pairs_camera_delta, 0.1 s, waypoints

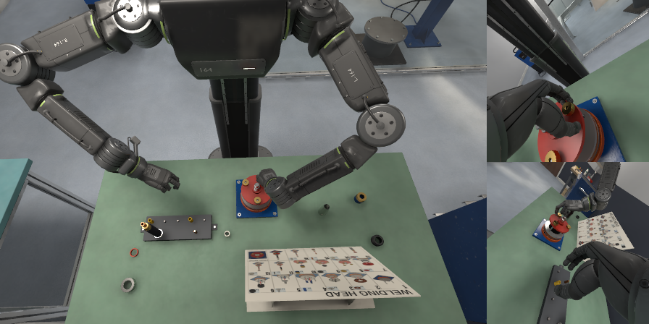R -247 70 795, 2 46 89, 97 20 -13, 37, tips 12 15 105, 20 64 105, 5 64 106, -9 34 55, -18 33 50. L 94 81 880, 2 45 89, 31 85 -44, 36, tips 13 -16 104, 21 -64 106, 5 -67 106, -8 -34 56, -17 -33 50. Base. Camera 936, -2 -46 -89

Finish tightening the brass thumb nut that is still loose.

R: position x=+0 y=+1 z=+0 rotation rx=+0.1 ry=+0.4 rz=+0.2 grip=-1 thumb thumb_x=+0 thumb_y=+0 thumb_z=+0 middle middle_x=+0 middle_y=-1 middle_z=+0 ring ring_x=+0 ring_y=+0 ring_z=-1 little little_x=+0 little_y=+0 little_z=+0 | L: position x=-2 y=+5 z=-2 rotation rx=+0.0 ry=+6.4 rz=+11.3 grip=-16 thumb thumb_x=+0 thumb_y=-1 thumb_z=+0 index index_x=-1 index_y=+10 index_z=-2 middle middle_x=+0 middle_y=+15 middle_z=-4 ring ring_x=+0 ring_y=+0 ring_z=-1 little little_x=+0 little_y=+0 little_z=+0 | base forward=+0 left=+0 turn_left=+0.0
